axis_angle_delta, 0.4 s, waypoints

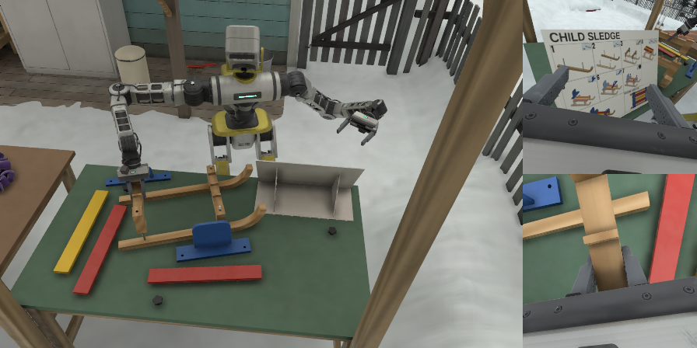R 416 -477 155, 46 3 -89, 5 -100 0, 34. L 317 404 264, 59 -78 -19, -80 -60 -3, 110. Base. Camera 1550 -228 1318, -70 15 -69, 18 98 2

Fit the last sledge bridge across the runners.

right position: -0.2 0.0 -6.0; rotation: -0.15 0.08 -0.99 0.9; gripper: 0.0
left position: -0.1 0.0 0.1
base: 0.0 0.0 0.0
